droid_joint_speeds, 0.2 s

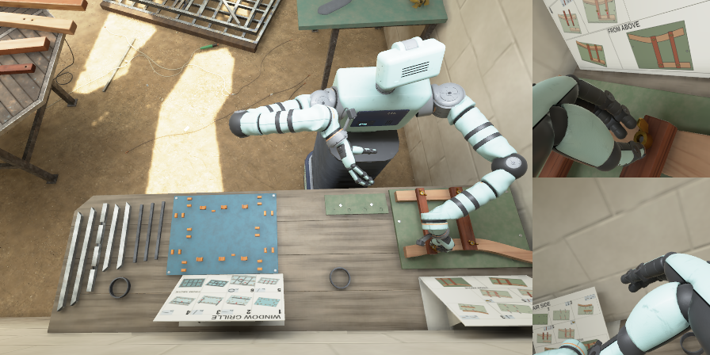R joints 75 90 -16 138 -114 66 -70, 376 -119 1336, 23 91 -34, 97 -25 -1, 81, tips 13 -10 103, 18 89 104, 3 90 105. L joints 93 49 -94 93 100 -110 163, 554 212 944, 0 0 -100, -50 -87 0, 14, tips 13 -26 105, 20 -53 105, 5 -53 105. Torso joints 264. Base. Camera 707 -390 2136, -36 -4 -93, 1 100 -5

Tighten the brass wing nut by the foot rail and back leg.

[-0.01, 0.01, 0.01, 0.00, 0.01, 0.00, 0.00, 0.00, 0.000, 0.000, 0.000, 0.000, 0.000, 0.000, 0.000, 0.000, 0.000, -0.41, 0.48, 0.36, 0.59, -1.21, 0.87, -1.62, 0.82, 0.000, 0.000, 0.000, 0.000, 0.000, 0.000, 0.000, 0.000, 0.000, 0.000, 0.000, 0.000, 0.00]
